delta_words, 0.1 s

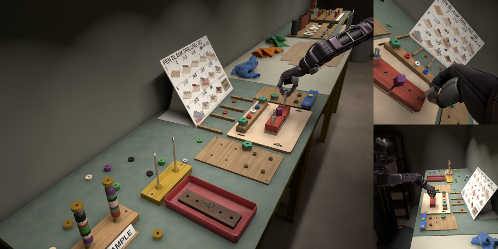R 372 482 1040, -4 100 2, -84 -5 54, 9, tips 13 28 104, 20 50 105, 6 49 105, -8 35 48, -18 34 43. Base. Camera 588, -2 51 86, 100 5 0

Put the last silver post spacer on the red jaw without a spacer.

R down 6 away 1 close 9t501511496i499493498m500495498r500500500l500500500 B500500500
